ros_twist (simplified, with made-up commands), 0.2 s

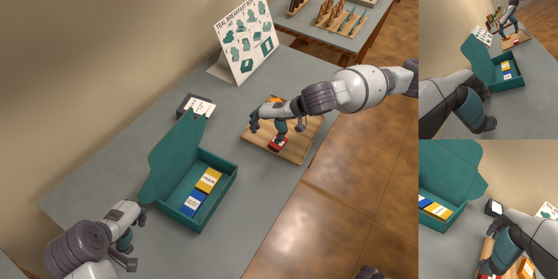R 676 -93 134, 1 1 -100, 99 12 1, 68, tips 21 14 153, 30 102 155, 6 102 155. L 710 460 175, 0 -1 -100, -54 84 0, 49, tips 21 -24 153, 30 -93 155, 6 -93 155. Base. Camera 375 533 942, 42 -45 -79, -73 -68 1

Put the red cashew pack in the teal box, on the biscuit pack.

right_twist: {linear: {x: -0.044, y: -0.200, z: -0.076}, angular: {x: 0.02, y: 0.02, z: -0.14}}
right_gripper: {position: 0.068}
right_thumb: {thumb_x: 0.000, thumb_y: 0.000, thumb_z: 0.000}
right_index: {index_x: 0.000, index_y: 0.000, index_z: 0.000}
right_middle: {middle_x: 0.000, middle_y: 0.000, middle_z: 0.000}
left_twist: {linear: {x: 0.000, y: 0.000, z: 0.000}, angular: {x: 0.00, y: 0.00, z: 0.00}}
left_gripper: {position: 0.049}
left_thumb: {thumb_x: 0.000, thumb_y: 0.000, thumb_z: 0.000}
left_index: {index_x: 0.000, index_y: 0.000, index_z: 0.000}
left_middle: {middle_x: 0.000, middle_y: 0.000, middle_z: 0.000}
cmd_vel: {linear: {x: 0.000, y: 0.000}, angular: {z: 0.00}}
